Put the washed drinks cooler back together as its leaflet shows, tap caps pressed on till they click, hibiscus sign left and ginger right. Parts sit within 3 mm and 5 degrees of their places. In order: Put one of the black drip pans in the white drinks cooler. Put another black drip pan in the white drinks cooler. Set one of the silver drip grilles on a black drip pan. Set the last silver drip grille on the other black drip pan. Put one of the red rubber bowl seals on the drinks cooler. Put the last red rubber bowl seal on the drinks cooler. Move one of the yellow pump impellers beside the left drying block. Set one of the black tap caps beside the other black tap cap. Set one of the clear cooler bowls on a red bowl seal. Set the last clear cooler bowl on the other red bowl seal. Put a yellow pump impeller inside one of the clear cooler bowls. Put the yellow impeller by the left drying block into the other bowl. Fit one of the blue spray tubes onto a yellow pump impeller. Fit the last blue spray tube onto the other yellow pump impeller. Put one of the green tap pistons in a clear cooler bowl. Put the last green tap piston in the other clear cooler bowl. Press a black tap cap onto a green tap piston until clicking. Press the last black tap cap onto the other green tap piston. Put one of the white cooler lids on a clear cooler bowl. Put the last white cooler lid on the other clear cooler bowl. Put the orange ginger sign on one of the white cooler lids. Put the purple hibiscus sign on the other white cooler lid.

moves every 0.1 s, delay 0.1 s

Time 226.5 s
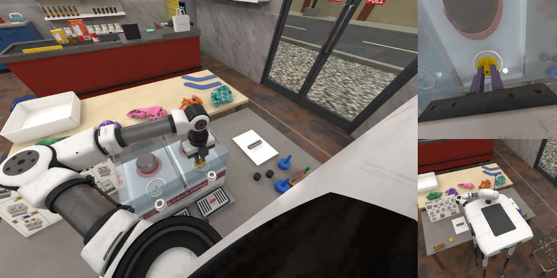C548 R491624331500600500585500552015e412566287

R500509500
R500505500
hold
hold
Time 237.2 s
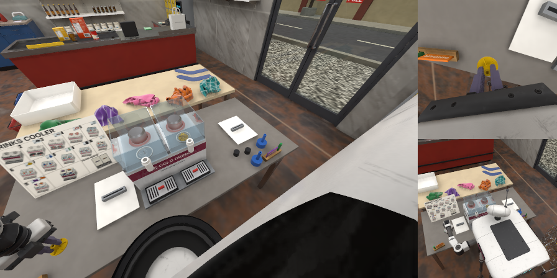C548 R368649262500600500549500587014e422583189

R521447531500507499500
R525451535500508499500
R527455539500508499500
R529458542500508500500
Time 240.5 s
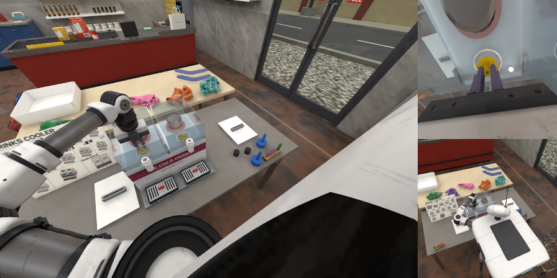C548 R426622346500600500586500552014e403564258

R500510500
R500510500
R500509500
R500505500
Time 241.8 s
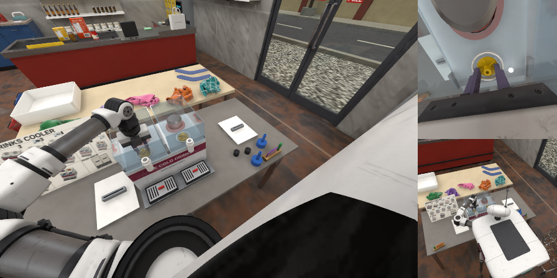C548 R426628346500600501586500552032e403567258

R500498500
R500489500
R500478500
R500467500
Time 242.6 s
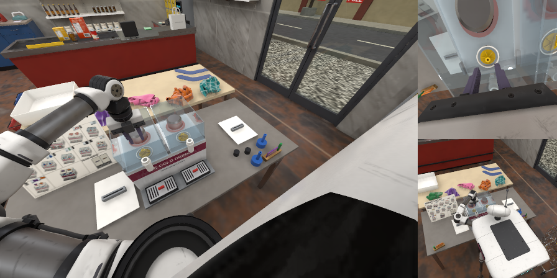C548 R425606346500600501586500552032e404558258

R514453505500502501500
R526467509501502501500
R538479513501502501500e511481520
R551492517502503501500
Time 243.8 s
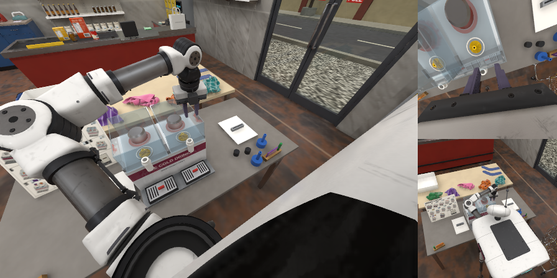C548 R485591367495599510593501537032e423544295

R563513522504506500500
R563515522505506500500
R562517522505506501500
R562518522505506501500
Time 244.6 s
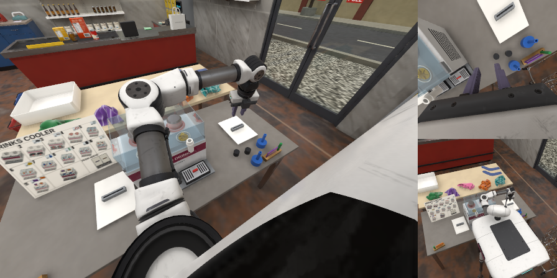C548 R537606386495598521598500520032e459549326

R560525522505506500500
R560526522504506500500
R559526522504505500500
R557526521504505500500
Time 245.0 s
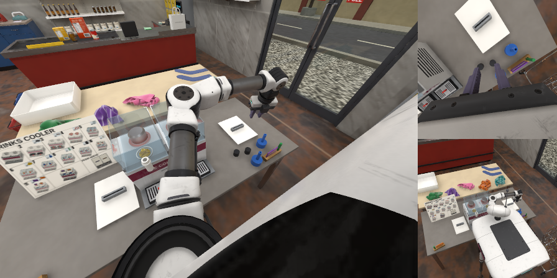C548 R562617394497596526599500512032e483556333

R554528520504505500500
R546535517504504500500
R536544515504504499500
R524552512503504499500
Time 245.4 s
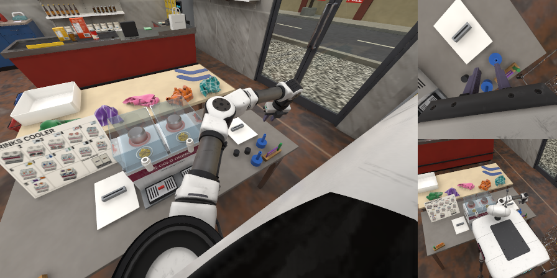C548 R583631402497595531600501506032e507566334

R516554508503503500500
R508547505502502500500
R503534503
R499518502501501499500
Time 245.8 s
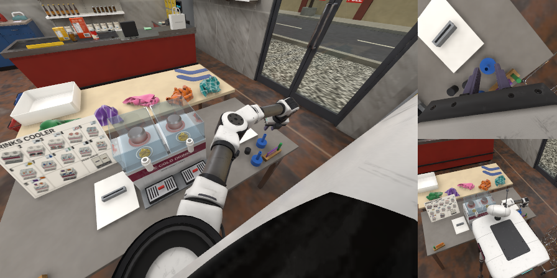C548 R590651404499594533600500502032e518578332

R499507500
hold
R499500501
R499501500
R497507497
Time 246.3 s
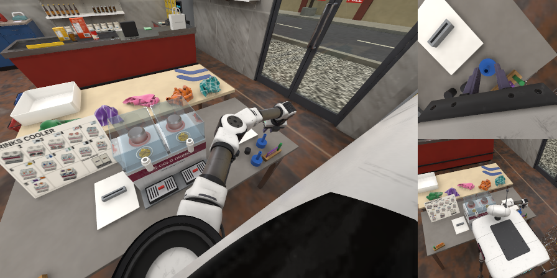C548 R590654404500594534600500501032e518581332

R494515494
R494521495
R497523498
R500522499
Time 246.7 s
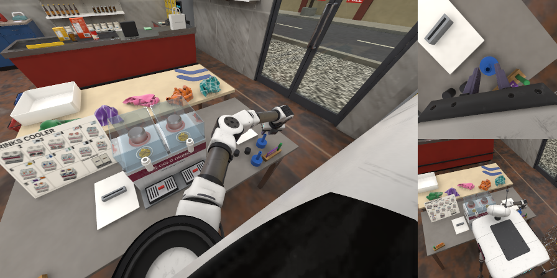C548 R588659403500594534600500502032e515583333

R501519500
R500512500
hold
hold
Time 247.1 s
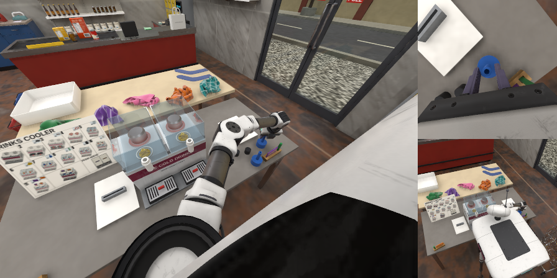C548 R588667402500594534600500502032e517587332

hold
R500500500500500500468
hold
hold
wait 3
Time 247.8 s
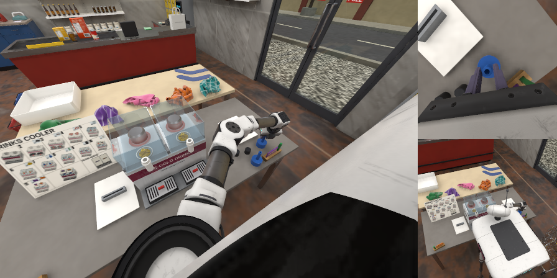C548 R588667402500594534600500502019e516587332

R500498500
R500488500
R499475500
R497459499
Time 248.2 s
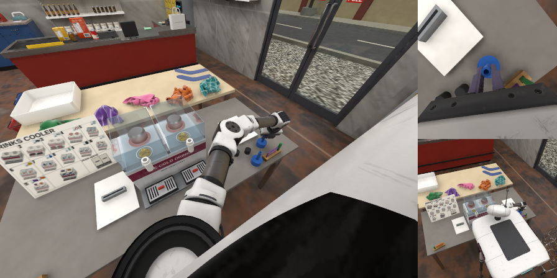C548 R588666402500594534600500502017e516586332

R494447498
R490439497500499501500
R485437495
R478438494
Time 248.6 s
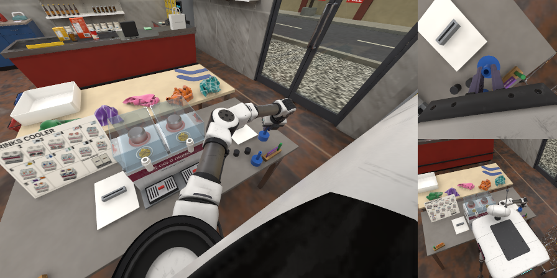C548 R585645402500594535600500502017e510574334

R471441493
R464447491
R458452489
R452457488
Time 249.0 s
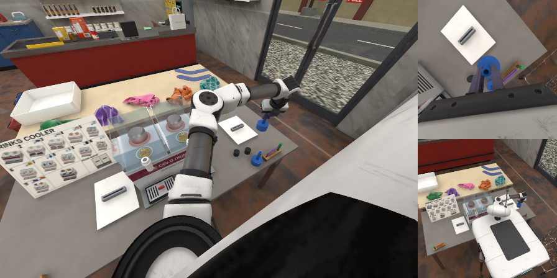C548 R572618398499594535600500502017e491556334

R448460487e449477490
R446462486499500501500e449481487
R446463486e451480483
R445465486e451490483
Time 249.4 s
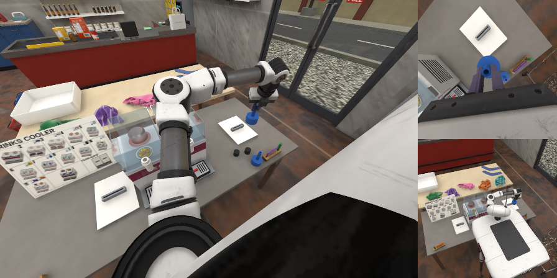C548 R554603394499594535600500502017e474549330

R444466486e451497482
R442469486e453495478
R441470486e455490473
R441472485e456491470
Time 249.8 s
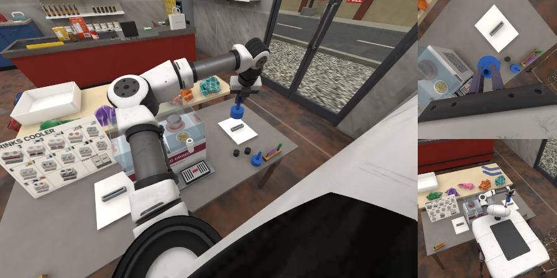C548 R531588388499594535600500502017e454545321

R439474485e457494468
R438478485
R437481485499499501500
R437482484
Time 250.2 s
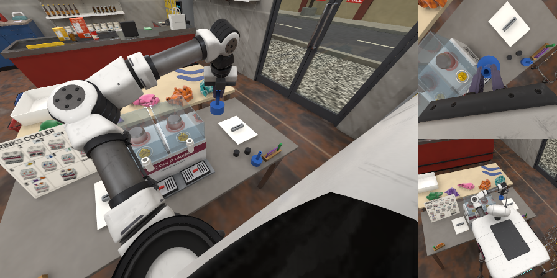C548 R506577381500594535600500502017e436543308

R438484485
R442491486
R450499488
R462510491
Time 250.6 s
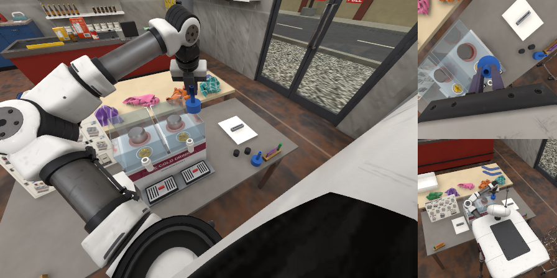C548 R480571375499594535600500503017e422544292

R473521494
R484537497
R492549498
R497556499e491522494
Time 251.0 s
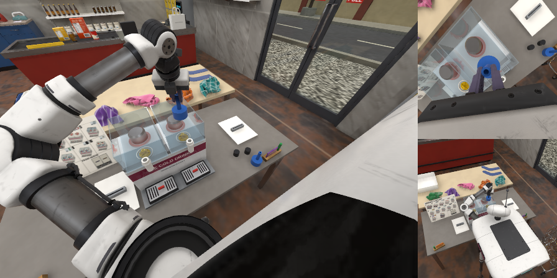C548 R468580372499594535600500503017e414550284

R499556499
R500547499
R501533500
R500517500
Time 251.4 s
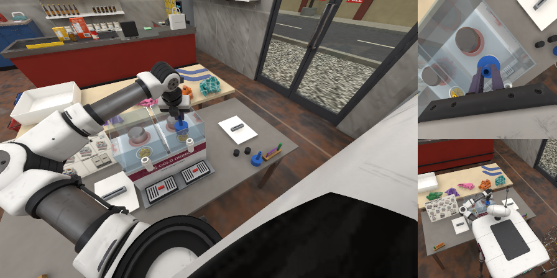C548 R467602371498594535600501503017e411559282

R500506499
hold
hold
R499506501
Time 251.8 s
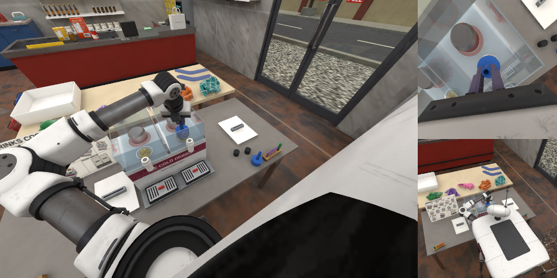C548 R467606371499594535600501503017e411562282

R499513501500501499500
R499514500
R499509500501500500500
R500507500
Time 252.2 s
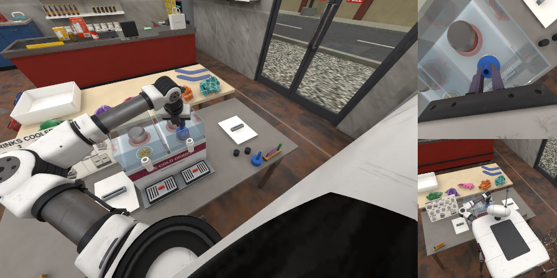C548 R467610371500594535600500502017e410564282

R500507500
hold
hold
R500501500500500500515
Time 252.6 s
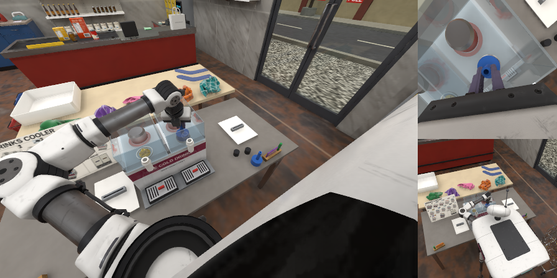C548 R467613371499593535600500502017e410565282

hold
hold
hold
hold
hold
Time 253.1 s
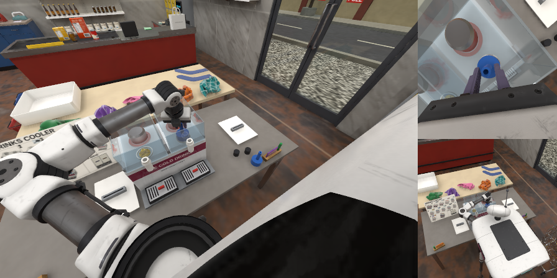C548 R467613371499593535600500502032e410565281

R500498500
R500489500
R500479500
R501470500
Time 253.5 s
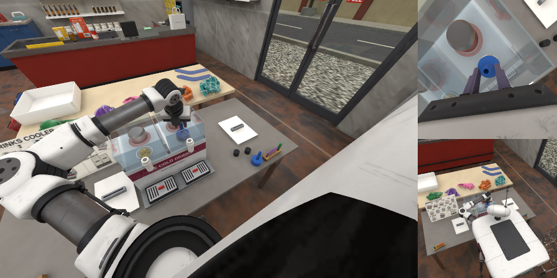C548 R467610371499593536600500502032e410564281

R501466500
R505466500
R511471499
R524480499500499500500
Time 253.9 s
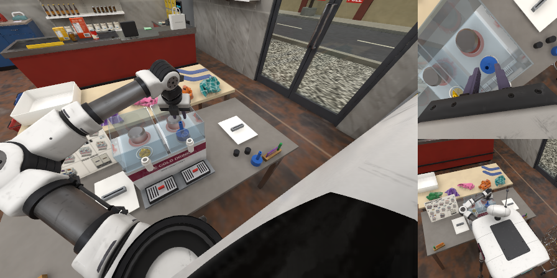C548 R468596371499593536600500502032e411557282

R537488499500498500500
R551496498499498500500
R560502498500497500500
R564507497500497500500
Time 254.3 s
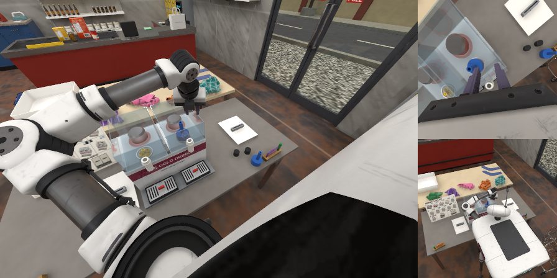C548 R486592371498594535600500505032e417551290

R564509497500497500500e535493540
R563512498500496500500
R562516498500496499500
R561520497500496499500
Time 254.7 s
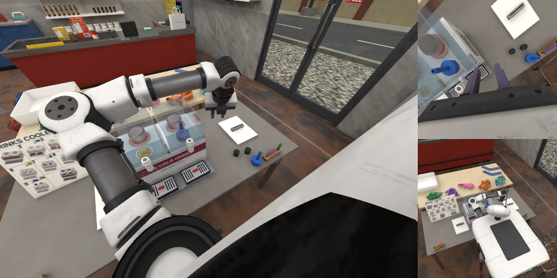C548 R512597370496594535599501511032e432547307

R560523498500496499500
R559527498500496500500
R557530498500496500500
R556532498500496499500
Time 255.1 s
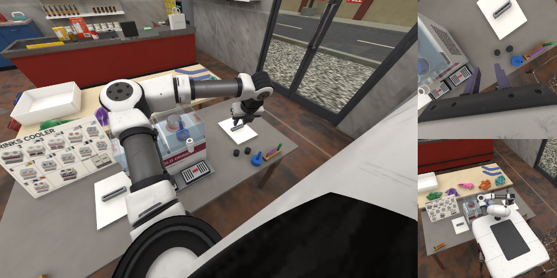C548 R537607369494594534599501517032e452548321

R555533498500496499500
R552536498501497499500
R549538498501497500500e548526516
R541545499500497499500e541528512
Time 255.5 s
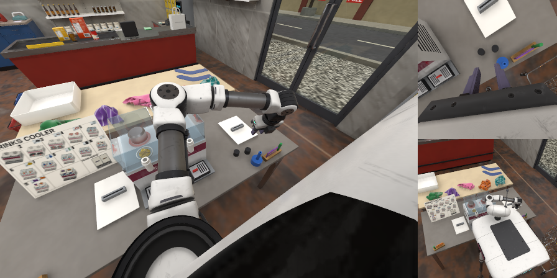C548 R560622368492594534598500522032e474554331

R532551499500497499500e536531509
R521555500500497499500
R513554500
R506545501500499499500
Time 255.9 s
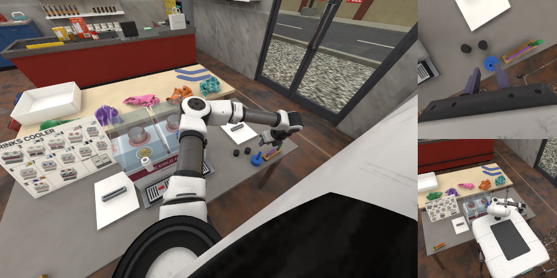C548 R572643368490594533596500527032e489567336

R502532500
R500516500
R500506500500500500500
hold
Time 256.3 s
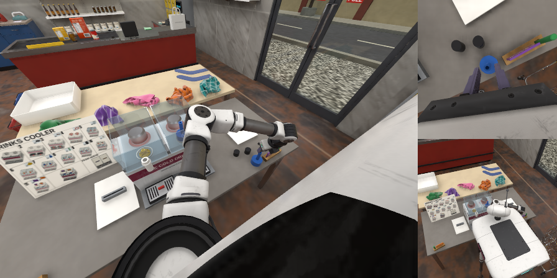C548 R573655368491594533596500528032e492574336

hold
R499506500
R498514500
R498519500
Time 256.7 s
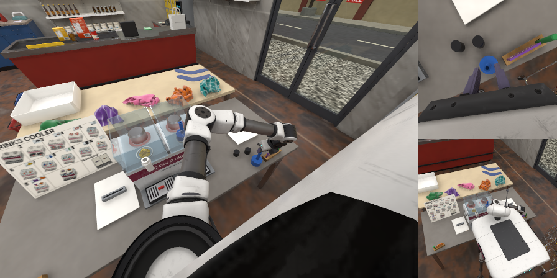C548 R573657368490594533596500527032e492575336

R499520500
R500519500
R500516500
R500509500
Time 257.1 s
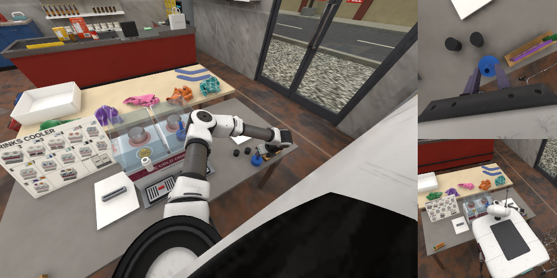C548 R573665368490594533596500528032e493579336

R500503500
hold
R500500500
R500500500500500500468
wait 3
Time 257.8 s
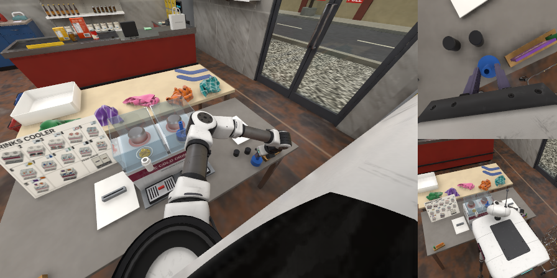C548 R572666368490594533596500527032e494580336

hold
hold
R500498500
R500488500
R499475500
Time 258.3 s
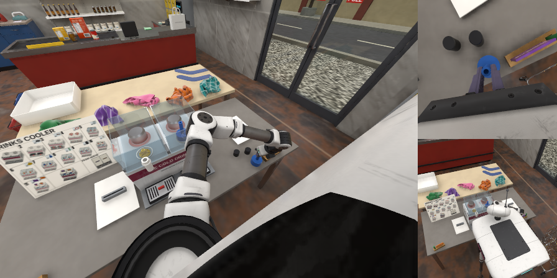C548 R572666368490594533596500527017e493580336

R497459499
R495448499
R492440498
R489437498
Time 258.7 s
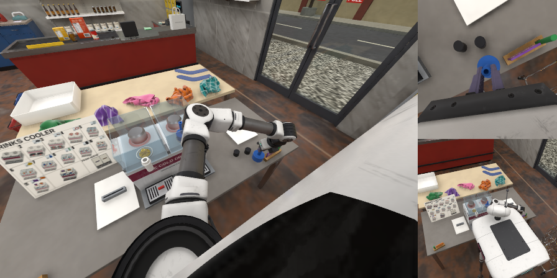C548 R571651368491594533596500527017e490571336

R484436498e480468494
R479438497
R473442496
R468446495
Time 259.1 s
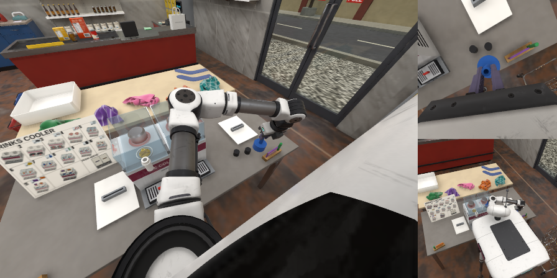C548 R565624367491594533596500527017e482557333

R463452494500499501500
R458457494
R452462493
R447466492
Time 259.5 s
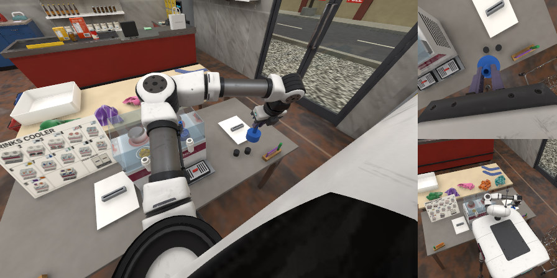C548 R550603365490594533596500528017e467546327

R443469492e450492473
R441472492
R439474492
R438475492
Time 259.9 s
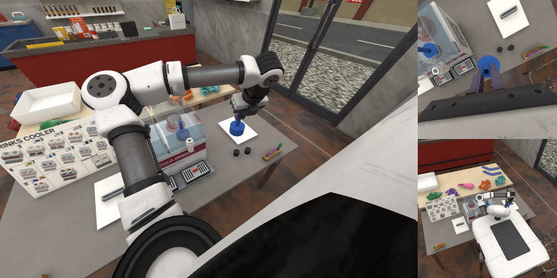C548 R524588360491594533596499528017e441541312

R438476492
R437479492499500501500
R436481492
R435483491
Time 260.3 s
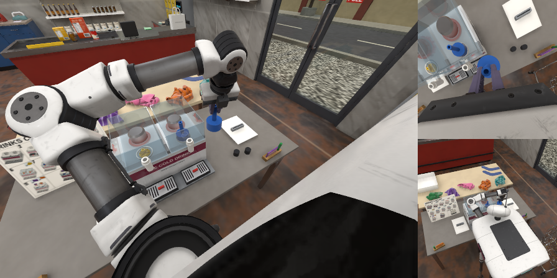C548 R502579357491594533596500527017e428541299

R435485491
R435487491e471518459
R434489492e476512456
R434491492e481502450
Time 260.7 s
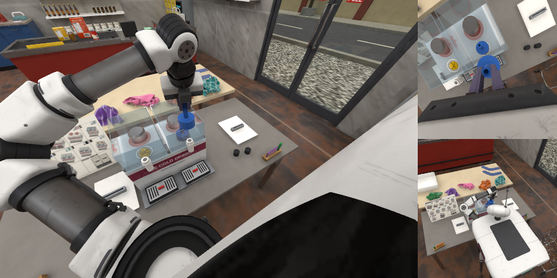C548 R471572352491594533596500527017e411548276

R434491491e485503452
R435492491
R438498492
R443504493e494503464
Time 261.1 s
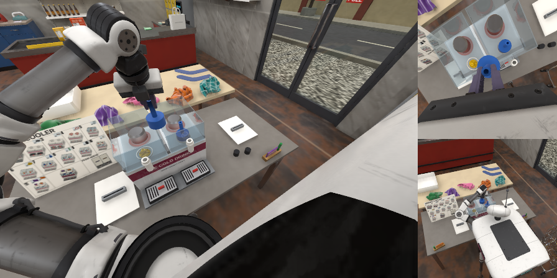C548 R444569348491594533596500527017e406552258

R455514494e496502468
R467524494
R481541497
R490552499
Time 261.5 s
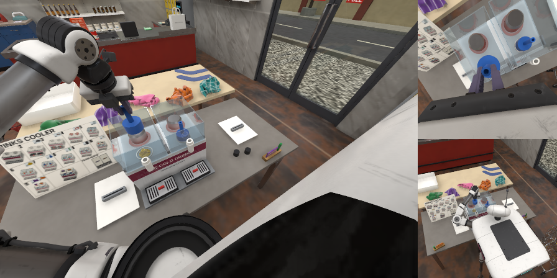C548 R428574346491594533596500527017e404554249

R497558500
R500556499
R501546499
R500533500
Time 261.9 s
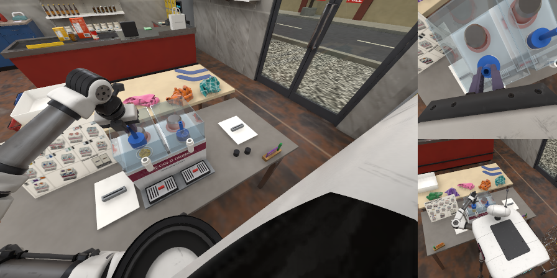C548 R425597346490594533596500528017e402567244

R500517500
hold
hold
R500500500
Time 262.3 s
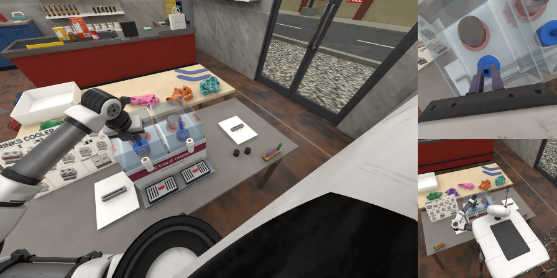C548 R426606346490594533596500528017e402571243

R500501500
R500506500
R500511499
R500512499
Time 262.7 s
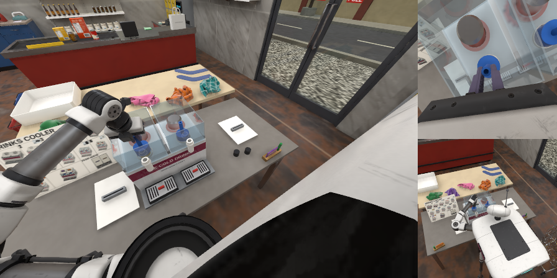C548 R426608346490594533596500528017e402572243

R500510499
R500508500
R500506500
R500504500
